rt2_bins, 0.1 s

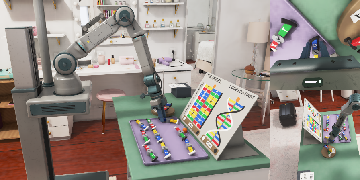R 561 -91 771, 26 -17 -95, 56 83 0, 26. Base. Camera 259 -1268 1319, 12 95 -30, 99 -13 -2

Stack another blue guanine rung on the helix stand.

0 128 128 128 128 128 128 195 128 128 128
